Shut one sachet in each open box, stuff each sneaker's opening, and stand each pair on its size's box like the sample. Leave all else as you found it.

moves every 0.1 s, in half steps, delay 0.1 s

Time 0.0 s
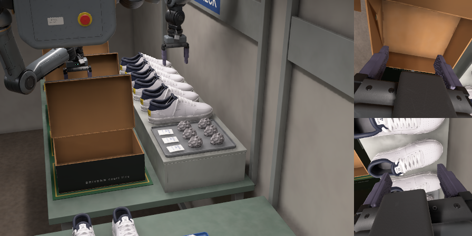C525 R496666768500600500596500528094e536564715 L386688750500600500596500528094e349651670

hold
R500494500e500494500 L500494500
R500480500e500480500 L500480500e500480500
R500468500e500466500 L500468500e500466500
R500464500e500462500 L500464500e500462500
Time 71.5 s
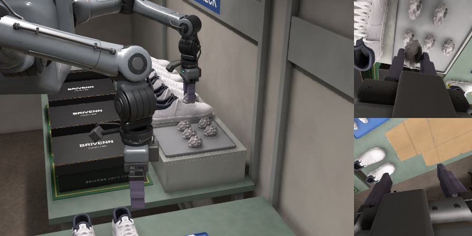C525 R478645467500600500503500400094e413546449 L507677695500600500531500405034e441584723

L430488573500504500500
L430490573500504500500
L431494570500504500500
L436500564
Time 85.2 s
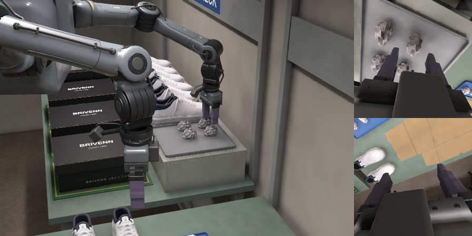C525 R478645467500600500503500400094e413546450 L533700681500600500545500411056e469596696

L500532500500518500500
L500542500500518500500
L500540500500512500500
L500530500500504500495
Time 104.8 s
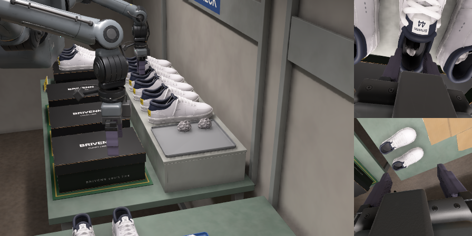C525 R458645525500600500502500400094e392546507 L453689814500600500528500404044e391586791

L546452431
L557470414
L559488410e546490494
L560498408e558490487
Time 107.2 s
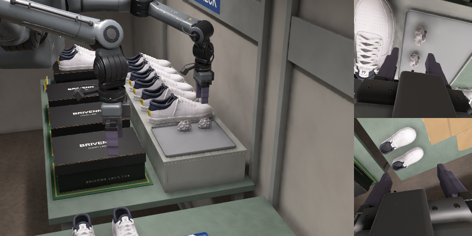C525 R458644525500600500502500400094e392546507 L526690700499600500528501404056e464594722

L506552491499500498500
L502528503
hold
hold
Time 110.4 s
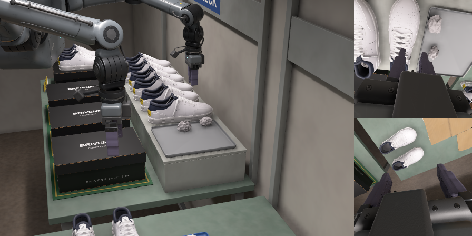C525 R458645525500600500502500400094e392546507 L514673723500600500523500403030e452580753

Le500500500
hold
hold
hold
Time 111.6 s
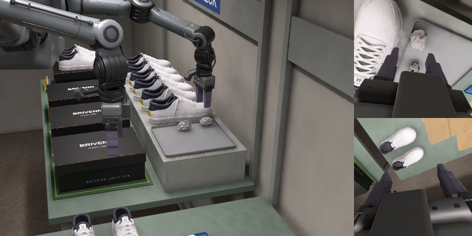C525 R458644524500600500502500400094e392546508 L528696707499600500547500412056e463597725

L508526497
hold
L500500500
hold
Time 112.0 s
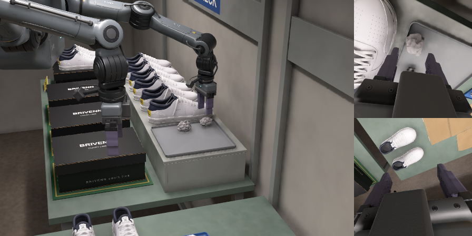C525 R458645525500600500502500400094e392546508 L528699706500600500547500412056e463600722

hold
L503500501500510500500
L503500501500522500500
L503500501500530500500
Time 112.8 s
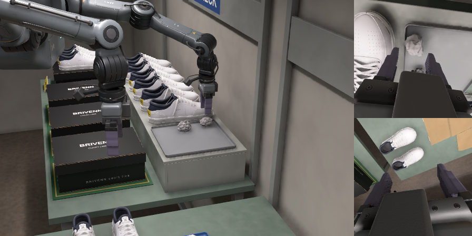C525 R458645525500600500502500400094e392546508 L530699707500600500514500401056e464598720

L501498502500520500500
hold
L500500500500502500500
hold
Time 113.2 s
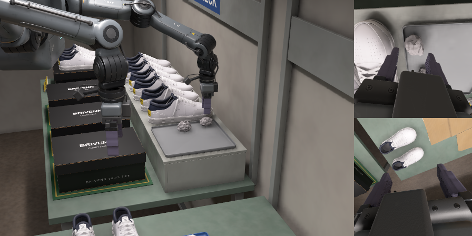C525 R458645525500600500502500400094e392546508 L530699707500600500505500400056e464597720

hold
hold
hold
L499500503
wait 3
L499500498500490500500
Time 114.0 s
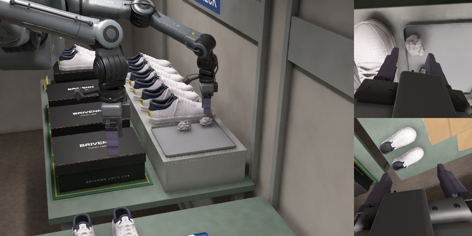C525 R458645525500600500502500400094e392546508 L530699707500600500505500400056e464597721

L499500498500478500500
L497500499500470500500
L496500498500466500500
L496502498500464500500
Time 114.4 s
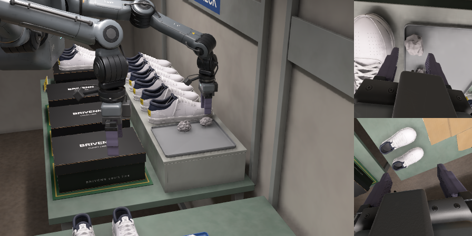C525 R458645525500600500502500400094e392546508 L529699707500600500523500403056e463598721

L496502498500464500500
L497500499500472500500
L500498500500480500500
L500500500
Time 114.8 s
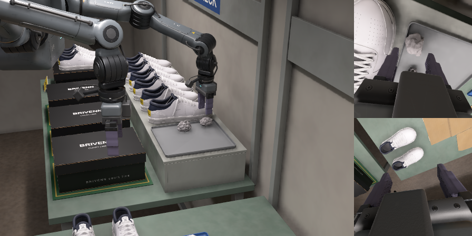C525 R458645525500600500502500400094e392546508 L529699706500600500545500411056e463599722

hold
L500500500500500500500
L500500500
L500500500500502500500
L500500500500510500500
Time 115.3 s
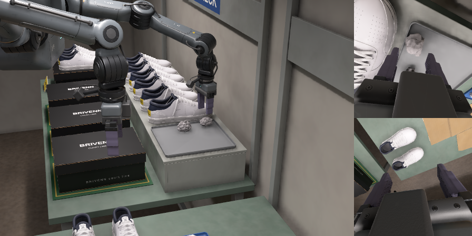C525 R458645525500600500502500400094e392546508 L529699706500600500548500412056e463599722

L503500501500520500500
L503500501500530500500
L504500500500536500500
L504500502500536500500
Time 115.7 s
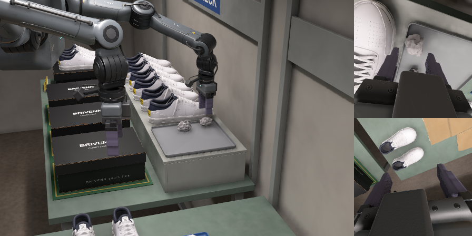C525 R458645525500600500502500400094e392546508 L529699706500600500531500405056e463599721

L504498502500534500500
L503500501500528500500
L503500498500520500500
L500500500500510500500
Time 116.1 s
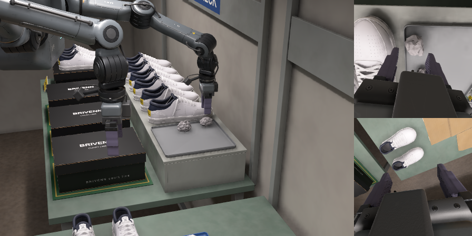C525 R458645525500600500502500400094e392546508 L530699707500600500508500400056e464598720

hold
hold
hold
L500504500500490500500
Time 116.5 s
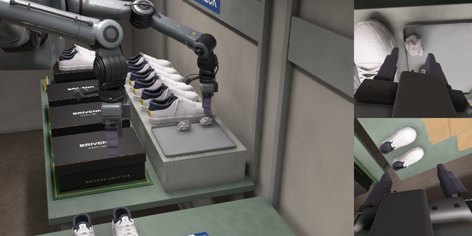C525 R458645525500600500502500400094e392546508 L530699707500600500506500400056e464598720

L500508500500480500500
L500512500500474500500
L501512502500468500500
L501514502500466500500
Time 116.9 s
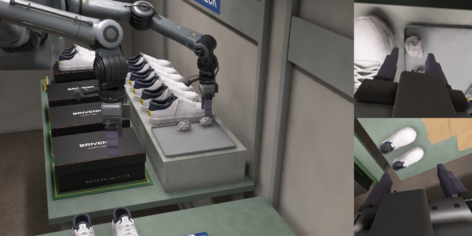C525 R458645525500600500502500400094e392546508 L530701707500600500521500402056e463601719

L500516500500466500500
L502524499500470500500
L500534500500476500500
L500540500500486500500
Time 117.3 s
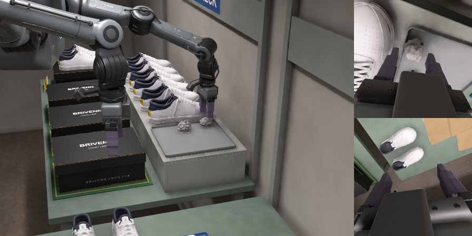C525 R458645525500600500502500400094e392546508 L530705707500600500544500410056e463607713

L500536500500496500495e492530458
L501522497e493516478
L501510502e496508490
Le498504494
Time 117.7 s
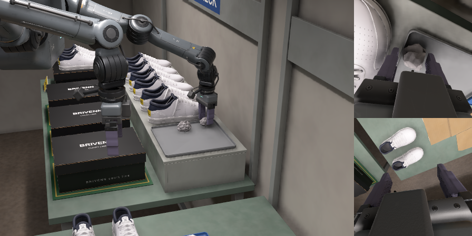C525 R458645525500600500502500400094e392546508 L530712707500600500548500412056e461611707

L500502500500500500495
hold
L501500502500500500495
hold
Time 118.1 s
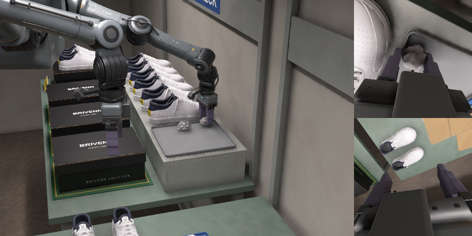C525 R458645525500600500502500400094e392546507 L530712707500600500548500412045e461612706

L500498500500500500495
hold
L500500500502500499495
hold
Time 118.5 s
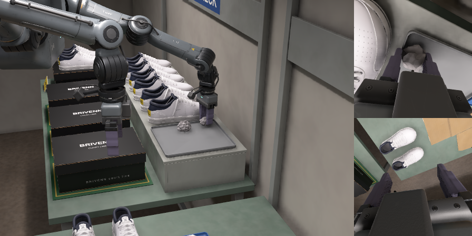C525 R458645525500600500502500400094e392546507 L530712707500600500548500412044e461611706

hold
L500474500
L500444500
L504416502
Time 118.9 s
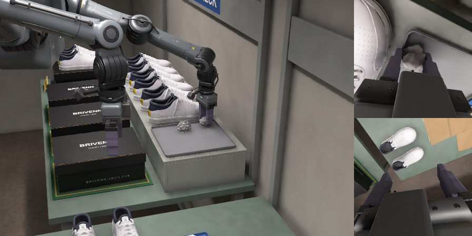C525 R458645524500600500502500400094e392546507 L530708707500600501548500412044e463606713

L500406500
L497406499498500501500
L497412499
L500432500
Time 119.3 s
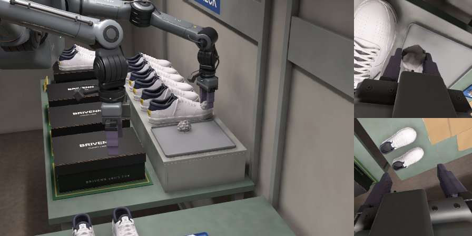C525 R458645525500600500502500400094e392546507 L530688707501600500548500412044e463594726

L500452500
L497476499e500480507
hold
hold
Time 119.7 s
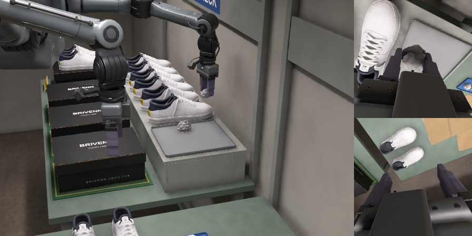C525 R458645525500600500502500400094e392546507 L530679707500600500548500412044e463589728

hold
B500501501
B502508510
L501500502 B506521527
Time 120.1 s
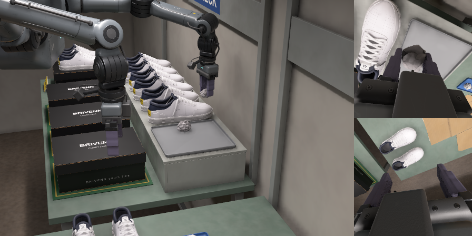C525 R459644525500600500503500400094e394546509 L530680708500600500548500412044e462589730

B510536544
B512545555
B512548559
B512545555
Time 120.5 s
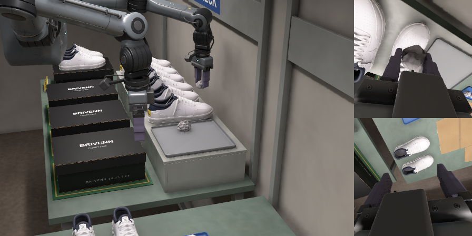C525 R478645555500600500517500401094e418546532 L523679746500600500560500420044e452589761

B510537545
B506524529
B502509512
hold
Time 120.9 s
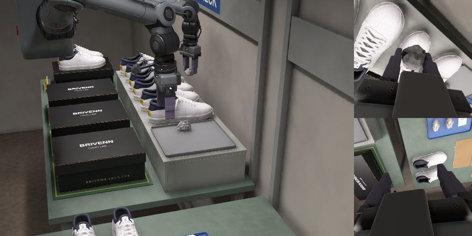C525 R491645583500600500528500404094e432546549 L513679778500600500569500428044e443589780

hold
hold
hold
hold
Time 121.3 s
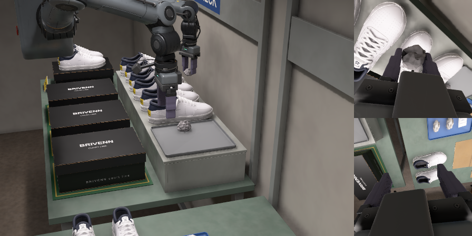C525 R491645582500600500528500404094e431546548 L513680776500600500569500427044e443589779

L498496501
L488478515500502500500
L475462532500504500500e476462544
L457464558500506500500e459458566
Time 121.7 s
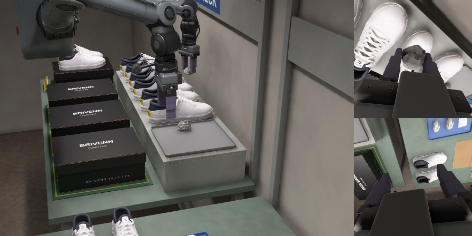C525 R491644582500600500528500404094e431546548 L511676779501600500568500427044e440585784

L441478575500510500500e443466574
L432490583500510500500e436470574
L430496584498510501500
L433498585498512501500
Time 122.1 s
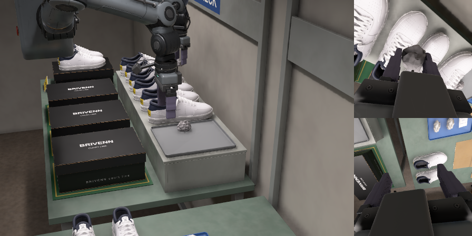C525 R491645582500600500528500404094e431546548 L498672795501600500563500422044e427579800

L430502587501512502500
L432500586501510502500
L434500587500510500500e439490539
L433500588500510500500
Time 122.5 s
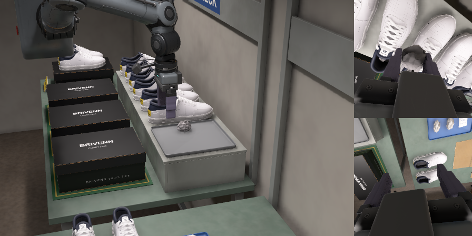C525 R491645582500600500528500404094e431546548 L483672814500600500556500417044e413578810

L432500586500510500500
L433500585500510500500
L433500585500510500500
L432500586501510502500
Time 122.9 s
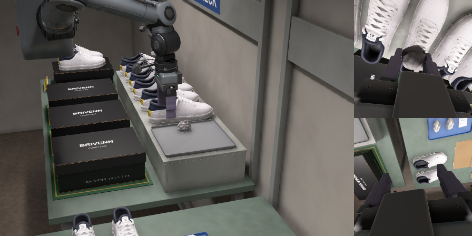C525 R491645582500600500528500404094e431546548 L468672833500600500549499413044e400578817

L432500586501512502500
L433500585500512500500
L433500585502510499500
L432502586502510499500
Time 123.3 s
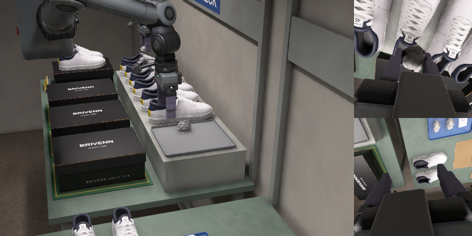C525 R491645582500600500528500404094e431546548 L453672852500600500541500409044e391579820

L432502586500510500500
L435506584501510502500e503504498
L442514577501510502500
L459522555500508500500
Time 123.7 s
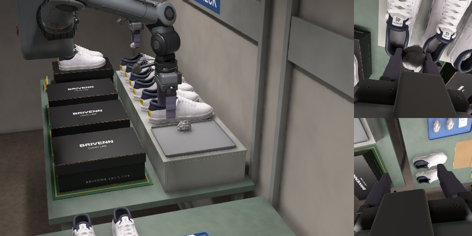C525 R491644582500600500528500404094e431546548 L438673871500600500534500406044e391581820

L475526532
L488518515
hold
hold
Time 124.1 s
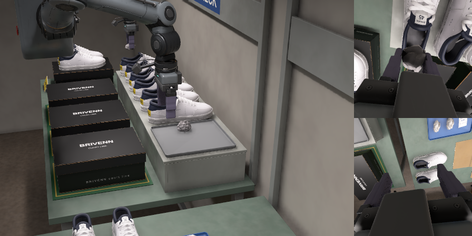C525 R491645582500600500528500404094e431546548 L433677878500600500532500405044e393584819

hold
L500500500
L500504500
L500522500
L498542501
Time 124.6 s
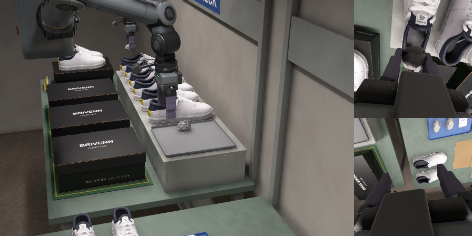C525 R491645582500600500528500404094e431546548 L433679878500600500532500405044e394585819

L498554501
L500554500
L501544502
L501532502502500499512
